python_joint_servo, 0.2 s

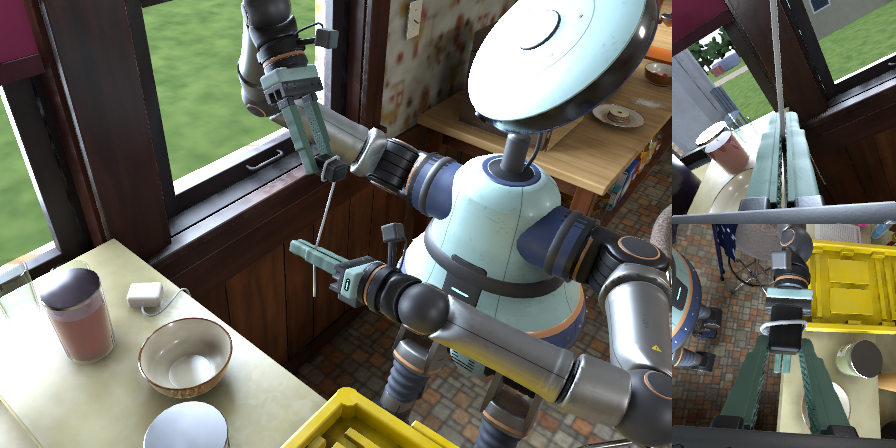R joints 132 50 -74 86 -44 100 -33, 356 -164 362, 16 59 -79, 98 1 20, 29. L joints 96 24 -86 104 -40 14 -65, 392 -169 220, 0 -99 -10, -93 4 -37, 3. Torso joints 369. Camera 877 298 792, -61 -50 -61, -65 76 3
right.servo_j([2.302, 0.865, -1.285, 1.495, -0.773, 1.750, -0.575])
right.gripper.move(0.029)
left.servo_j([1.683, 0.419, -1.505, 1.813, -0.697, 0.251, -1.134])
left.gripper.move(0.003)
torso.move(0.369)

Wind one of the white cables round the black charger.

right.servo_j([2.292, 0.886, -1.274, 1.541, -0.743, 1.744, -0.574])
right.gripper.move(0.000)
left.servo_j([1.671, 0.408, -1.446, 1.747, -0.915, 0.254, -1.343])
left.gripper.move(0.006)
torso.move(0.371)
